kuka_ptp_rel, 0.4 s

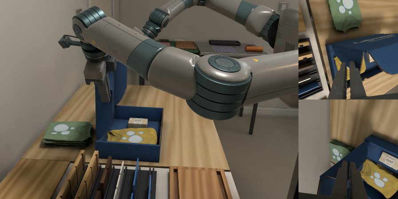R joints 117 47 -123 112 -101 33 -23, 694 -165 227, 51 43 -74, -83 2 -56, 5. L joints 87 37 -73 77 106 -87 39, 706 169 234, -2 -47 -88, -4 -88 47, 7. Torso joints 700. Base. Camera 539 981 557, 4 -93 -37, -100 -5 3

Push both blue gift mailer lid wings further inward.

R: PTP_REL {A1 -0.28, A2 -0.75, A3 0.44, A4 0.20, A5 -1.04, A6 0.31, A7 1.63}
R: GRIP(7.6)
L: PTP_REL {A1 0.03, A2 -0.61, A3 0.02, A4 0.42, A5 -0.23, A6 0.27, A7 0.97}
L: GRIP(8.7)
